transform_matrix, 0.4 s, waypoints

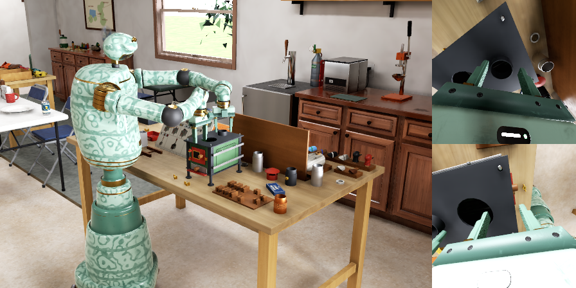R 454 -68 220, 0 0 -100, -63 -78 0, 64. L 572 66 228, 1 1 -100, 99 11 1, 64. Base. Camera 524 -2159 872, 0 95 -31, 100 0 0
right matrix: 0.779 -0.627 0.000 0.454 -0.627 -0.779 -0.002 -0.068 0.001 0.001 -1.000 0.220; gripper: 0.064
left matrix: -0.109 0.994 0.005 0.572 0.994 0.109 0.006 0.066 0.005 0.006 -1.000 0.228; gripper: 0.064
base: 0.000 0.000 0.000

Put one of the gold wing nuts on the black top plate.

right matrix: 0.621 -0.784 -0.012 0.444 -0.783 -0.621 0.017 -0.076 -0.021 -0.001 -1.000 0.249
left matrix: -0.107 0.994 0.005 0.571 0.994 0.107 0.006 0.091 0.005 0.006 -1.000 0.262
